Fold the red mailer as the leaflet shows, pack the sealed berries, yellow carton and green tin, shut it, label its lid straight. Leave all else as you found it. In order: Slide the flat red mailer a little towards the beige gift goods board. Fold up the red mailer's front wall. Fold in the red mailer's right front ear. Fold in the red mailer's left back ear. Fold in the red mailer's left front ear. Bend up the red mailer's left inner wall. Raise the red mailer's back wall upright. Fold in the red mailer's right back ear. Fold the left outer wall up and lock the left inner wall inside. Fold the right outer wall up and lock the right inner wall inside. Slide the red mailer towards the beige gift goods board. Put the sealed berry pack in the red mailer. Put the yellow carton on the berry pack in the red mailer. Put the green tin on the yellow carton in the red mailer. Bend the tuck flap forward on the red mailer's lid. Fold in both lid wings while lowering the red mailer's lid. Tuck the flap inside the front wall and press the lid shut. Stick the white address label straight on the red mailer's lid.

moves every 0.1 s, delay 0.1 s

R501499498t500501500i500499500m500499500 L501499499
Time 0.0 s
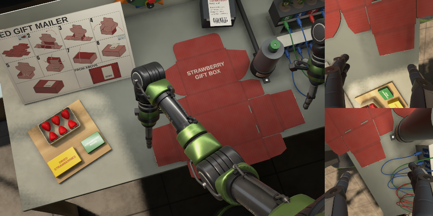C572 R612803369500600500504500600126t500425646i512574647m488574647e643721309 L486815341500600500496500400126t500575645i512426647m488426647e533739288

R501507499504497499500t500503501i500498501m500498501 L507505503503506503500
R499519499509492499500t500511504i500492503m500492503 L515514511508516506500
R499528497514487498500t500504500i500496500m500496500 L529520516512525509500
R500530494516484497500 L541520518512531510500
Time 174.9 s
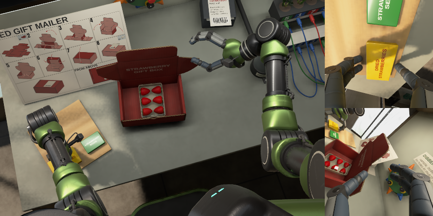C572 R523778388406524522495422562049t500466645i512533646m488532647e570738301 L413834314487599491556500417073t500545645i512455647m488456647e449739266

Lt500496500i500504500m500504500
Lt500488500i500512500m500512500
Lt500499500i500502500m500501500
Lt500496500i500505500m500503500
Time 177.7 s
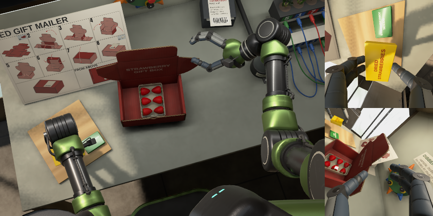C572 R523778388406524522495422562049t500466645i512533646m488532647e570738301 L422815319473593523527530409055t500536645i512464646m488464646e462743243

L526487516500524504500
L527489516500524504500
L528491517498524503500
L529492518497524503500
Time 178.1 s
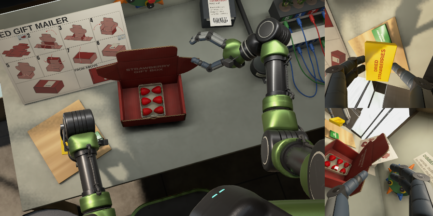C572 R523778388406524522495422562049t500466645i512533646m488532647e570738301 L430811324475592529503531405055t500536645i512464646m488464646e463743242

L529493519497523503500
L530494519497523503500
L531495519497523503500
L531495520496524503500
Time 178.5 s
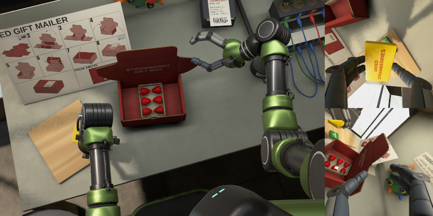C572 R523778388406524522495422562049t500466645i512533646m488532647e570738301 L439809330480593532477527406055t500536645i512464646m488464646e462743243

L531496520496524503500
L531496519496524503500
L531497519497524503500
L530498518496524503500
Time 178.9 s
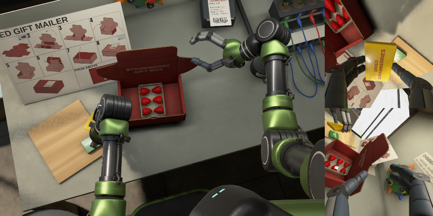C572 R523778388406524522495422562049t500466645i512533646m488532647e570738301 L451808338485594532449521417055t500536645i512464646m488464646e462743249

L528499518496524502500
L528498518495523502500
L527499517494523502500
L527499516494523502500
